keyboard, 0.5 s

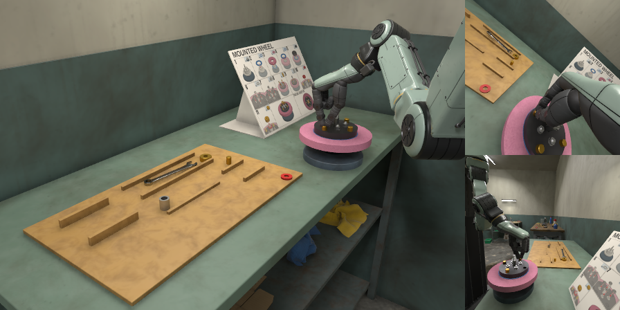R 254 367 1053, -3 100 3, -81 -4 58, 0, tips 20 49 148, 26 62 150, 8 53 83, -14 48 74. Base. Camera 493, 0 41 91, 100 0 0

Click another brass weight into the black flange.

> f5 w1 thumb 1 5 -2 index 1 -4 -2 middle 0 1 -3 ring 0 2 -4
